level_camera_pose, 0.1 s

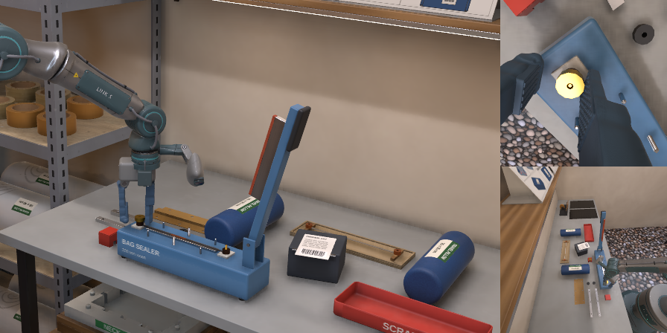R -217 761 1695, 0 100 0, 99 0 11, 38. Base. Camera 854, 1 34 94, 100 -4 0
R446690674500600500599500511038 B500500500

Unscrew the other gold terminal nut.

R446690674500600500599500511000
